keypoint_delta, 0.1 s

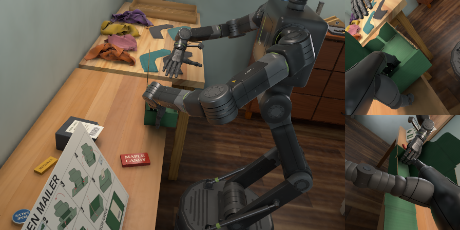R 110 694 1448, -6 96 -27, -19 -28 -94, 96, tips 122 1 40, 27 144 97, 4 153 102, -18 145 98, -38 123 84. L 46 755 1143, 1 100 7, -16 7 -98, 54, tips 15 -12 124, 21 -81 125, 4 -82 126, -13 -82 121, -27 -84 109. Base. Camera 1580, 7 53 84, 99 -13 0

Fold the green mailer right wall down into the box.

R500500500t500499500i500499501m500500500r500500500l500500500 L500493496502499504496499496t500500500i500500500m500500500r500500500l500500500 B500500500
